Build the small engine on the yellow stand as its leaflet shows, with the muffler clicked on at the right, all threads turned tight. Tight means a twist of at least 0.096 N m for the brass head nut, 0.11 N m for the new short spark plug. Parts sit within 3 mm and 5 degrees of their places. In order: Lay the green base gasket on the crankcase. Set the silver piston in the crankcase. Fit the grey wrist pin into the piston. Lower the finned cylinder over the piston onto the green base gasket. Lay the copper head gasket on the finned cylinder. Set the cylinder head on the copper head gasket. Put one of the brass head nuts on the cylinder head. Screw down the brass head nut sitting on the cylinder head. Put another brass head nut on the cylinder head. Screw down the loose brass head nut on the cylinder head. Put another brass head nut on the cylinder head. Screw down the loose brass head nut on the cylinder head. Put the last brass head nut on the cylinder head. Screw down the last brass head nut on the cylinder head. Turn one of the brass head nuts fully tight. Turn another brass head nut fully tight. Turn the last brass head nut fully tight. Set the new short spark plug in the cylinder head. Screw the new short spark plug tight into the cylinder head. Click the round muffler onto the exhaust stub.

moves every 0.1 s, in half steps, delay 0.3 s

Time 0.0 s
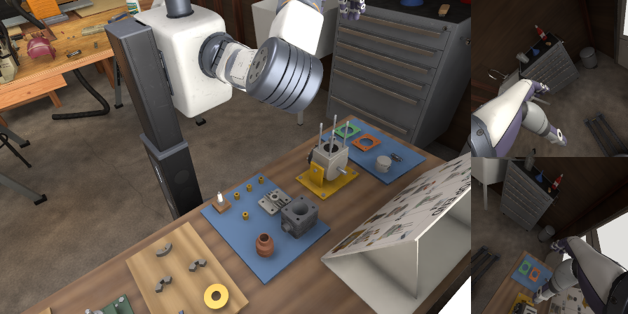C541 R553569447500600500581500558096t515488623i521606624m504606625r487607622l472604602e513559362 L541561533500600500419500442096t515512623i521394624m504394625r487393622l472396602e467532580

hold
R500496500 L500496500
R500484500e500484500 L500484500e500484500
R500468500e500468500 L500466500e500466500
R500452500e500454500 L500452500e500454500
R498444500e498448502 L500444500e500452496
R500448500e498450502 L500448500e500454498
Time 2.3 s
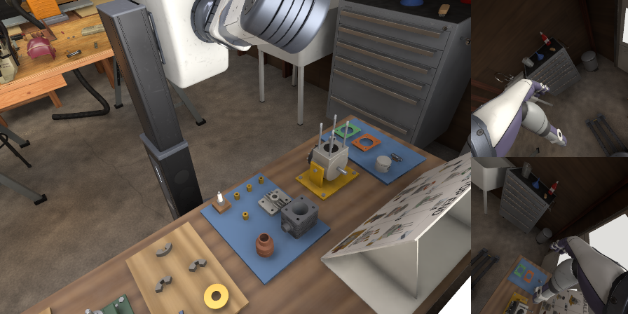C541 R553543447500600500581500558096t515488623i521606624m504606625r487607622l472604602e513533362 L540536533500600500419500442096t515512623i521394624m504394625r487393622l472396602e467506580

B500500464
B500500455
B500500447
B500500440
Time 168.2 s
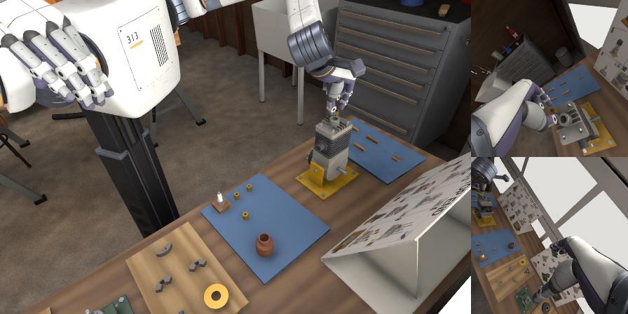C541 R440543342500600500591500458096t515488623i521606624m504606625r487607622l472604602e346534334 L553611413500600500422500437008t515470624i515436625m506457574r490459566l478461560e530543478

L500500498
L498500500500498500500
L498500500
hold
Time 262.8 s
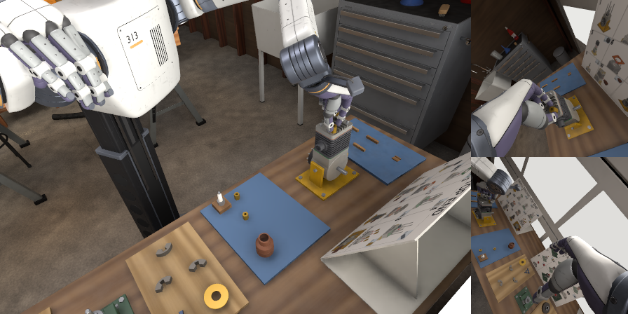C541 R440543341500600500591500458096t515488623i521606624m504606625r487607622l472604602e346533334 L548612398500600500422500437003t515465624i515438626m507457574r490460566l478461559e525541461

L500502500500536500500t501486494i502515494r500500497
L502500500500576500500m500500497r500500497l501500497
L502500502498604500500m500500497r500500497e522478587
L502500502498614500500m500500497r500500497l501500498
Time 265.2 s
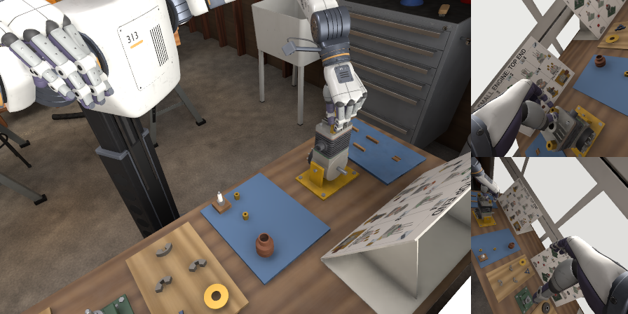C541 R440543342500600500591500458096t515488623i521606624m504606625r487607622l472604602e346533334 L548612398500600500473500596006t516469625i516439625m507455562r490459557l478459551e532543500

L502496500500404500500t499501500i500499501r500501506l501500503
L502496498500394500500m499501508l501501503
L498498498502388498500i500499500m499500505r500500503l501503504e489484404
L498502498502384498500r500500502l501502503
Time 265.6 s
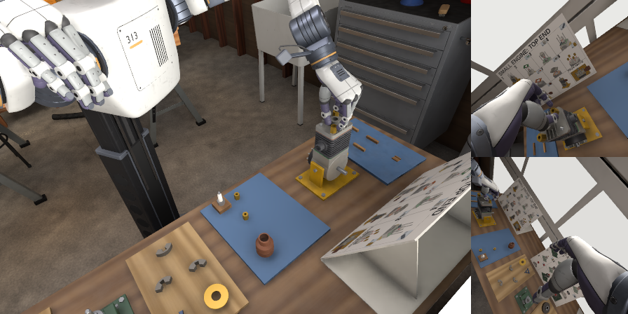C541 R440543342500600500591500458096t515488623i521606624m504606625r487607622l472604602e346533334 L548611398499600500426499567008t516469625i515437625m507456565r490459558l478459552e531541494

L498502498502382500500m500500502r500500502l500501503e479502391
L498506500502382502500m500500502r500500502l500500502
L498508500502390500500m500500502r500500502
L498508500502428500500m500500502l500500501
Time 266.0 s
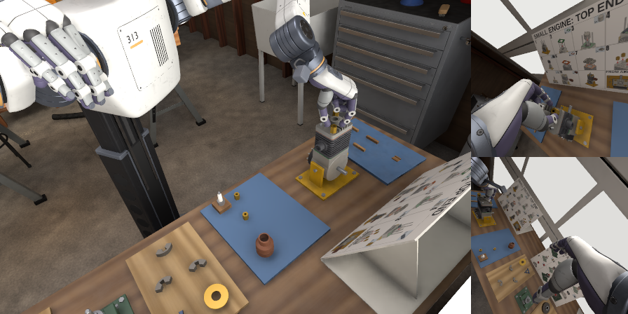C541 R440543341500600500591500458096t515488623i521606624m504606625r487607622l472604602e346533334 L548611398500600499401500484009t516470625i516436625m506456571r490460564l479462557e529541475

Lm500500502l500499501
hold
Lm500500501
hold
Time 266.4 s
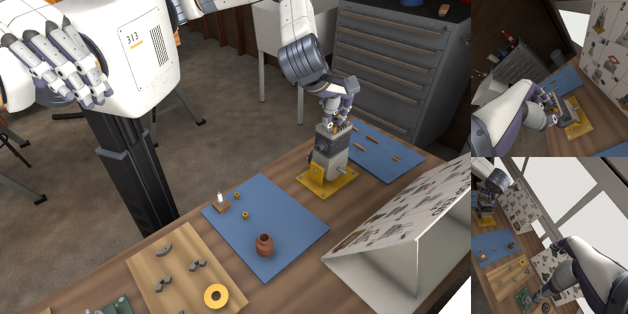C541 R440543341500600500591500458096t515488623i521606624m504606625r487607622l472604602e346533334 L548612398500600500422500437009t516470625i516436625m506457573r490460566l478462559e526545462

hold
L500502498t499494500i500505500
L500504500
L500504502500502500500t500494500i500505500
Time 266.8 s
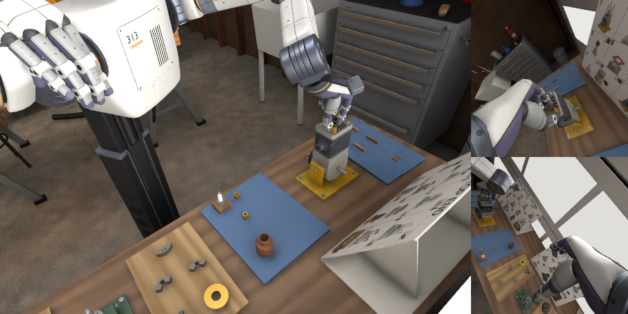C541 R440543342500600500591500458096t515488623i521606624m504606625r487607622l472604602e346533334 L548612398500600500422500437009t516470625i516436625m506457574r490460566l478461559e526545462

L500502502500504500500t500494500i500500499
L500502500500506500500t501496498i501505498
L500502500500514500500t501491496i502510497m500500498r500499498l501500498e502490510
L502500500500550500500t501486494i503516495m500500497r500500497
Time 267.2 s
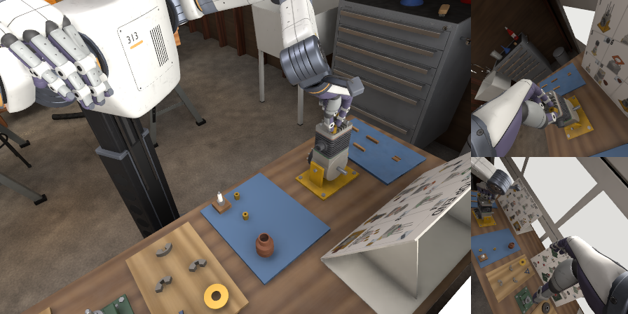C541 R440543342500600500591500458096t515488623i521606624m504606625r487607622l472604602e346533334 L548612398500600500422500438003t515465625i515439626m506457574r490460566l478461559e526545463

L502500500500590500500i502515495m500500497r500500497l501500497
L502500502500612500500m500500497r500500497e522478593
L502500502500616500500m500500497r500500497l500500498
L502500500500614502500i502513496m500500497r500500497l500500498e515494600
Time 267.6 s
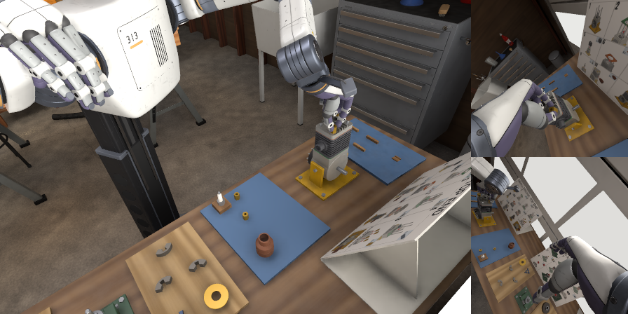C541 R440543341500600500591500458096t515488623i521606624m504606625r487607622l472604602e346533334 L548613398500600500409500458001t514464624i516440625m506456572r490460564l479461557e528542470

L502500500498612502500
L502500500498606500500m500500497r500499497l500499498
L502500500498598500500e502506564
L502500500500590502500
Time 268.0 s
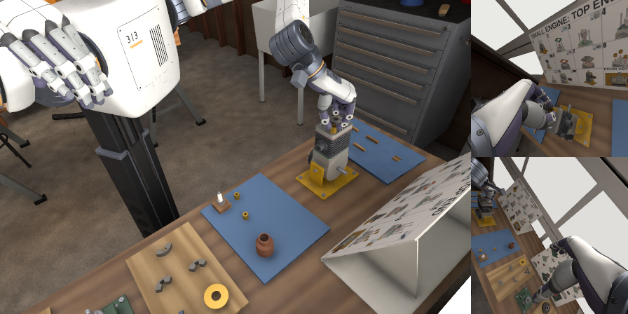C541 R440543341500600500591500458096t515488623i521606624m504606625r487607622l472604602e346533334 L548613398500600501411499546001t515465624i516441625m506456568r490460560l479461554e531541489

L504500498498580502500t502485495m500500497r500499498l500499498
L504500498498574502500
L504500498498560500500
L502500498498534502500t501485495m500499498r499499499l500499499e504522502
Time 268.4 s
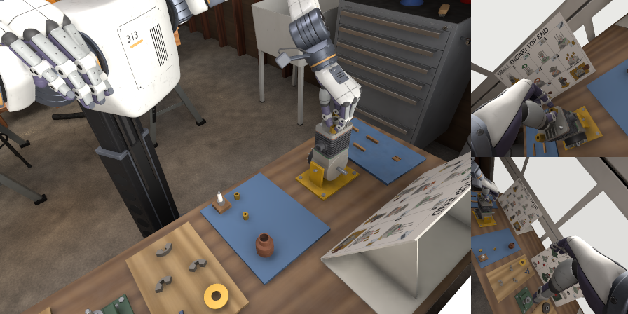C541 R440543341500600500591500458096t515488623i521606624m504606625r487607622l472604602e346533334 L548613398500600501458499591001t515465624i516441625m507456565r490459558l478459552e532544500

hold
L502500498
L502500498500500500500
hold
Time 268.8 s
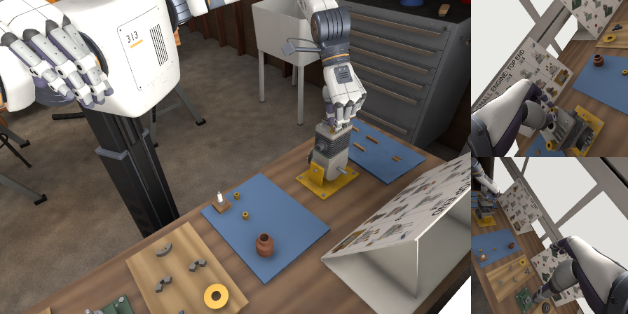C541 R440543342500600500591500458096t515488623i521606624m504606625r487607622l472604602e346533334 L548612398500600500484500599002t516465624i516441625m507455563r490458556l478458551e532548502

hold
L502498498500494502500t500491498i501507498
L502496496500486502500t500498500i500501500
L502494498502464500500t500502500i500498500
